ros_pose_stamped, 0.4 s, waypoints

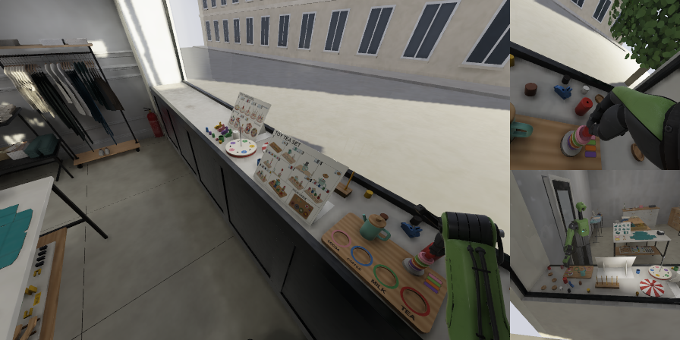R 553 -414 144, 1 -1 -100, 57 -82 1, 0, tips 15 43 124, 24 50 125, 5 50 124, -10 42 58. Base. Camera 127 31 673, 73 26 -63, 34 -94 0
pose: {position: {x: 0.5534, y: -0.4138, z: 0.1442}, orientation: {x: 0.955, y: 0.297, z: 0.005, w: 0.005}}
gripper: {position: 0.0000}
thumb: {thumb_x: 0.0148, thumb_y: 0.0431, thumb_z: 0.1238}
index: {index_x: 0.0238, index_y: 0.0497, index_z: 0.1250}
middle: {middle_x: 0.0055, middle_y: 0.0499, middle_z: 0.1236}
ring: {ring_x: -0.0098, ring_y: 0.0420, ring_z: 0.0578}
base: {forward: 0.0000, left: 0.0000, turn_left: 0.000}

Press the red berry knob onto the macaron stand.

pose: {position: {x: 0.5544, y: -0.4153, z: 0.1423}, orientation: {x: 0.955, y: 0.297, z: 0.001, w: 0.001}}
thumb: {thumb_x: 0.0158, thumb_y: 0.0491, thumb_z: 0.1218}
index: {index_x: 0.0227, index_y: 0.0468, index_z: 0.1243}
middle: {middle_x: 0.0060, middle_y: 0.0484, middle_z: 0.1236}
ring: {ring_x: -0.0098, ring_y: 0.0415, ring_z: 0.0597}
